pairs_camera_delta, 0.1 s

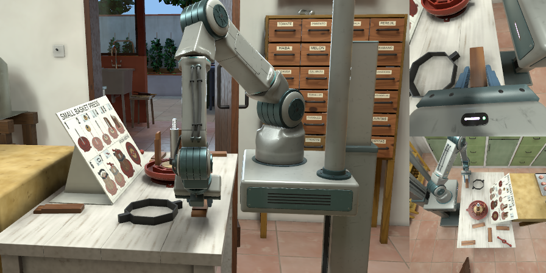R -11 170 1152, 5 50 86, 100 2 -7, 37. Base. Camera 456, 0 -98 -21

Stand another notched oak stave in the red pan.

position x=-27 y=-42 z=+9 rotation rx=-6.0 ry=-4.0 rz=-0.4 grip=-10 | base forward=+0 left=+0 turn_left=+0.0
